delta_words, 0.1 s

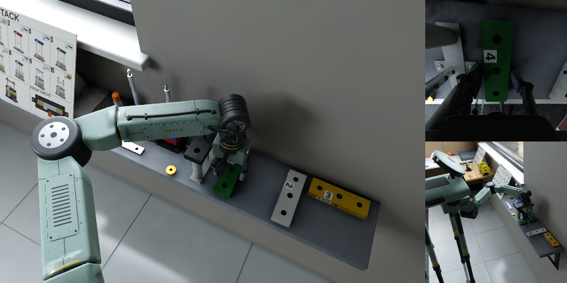R 69 779 432, 5 100 -2, 92 -5 -39, 60. Base. Camera 806, 2 83 56, 100 -2 0

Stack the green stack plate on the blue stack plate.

R right 1 away 1 tipaway 0 close 21 B500500500
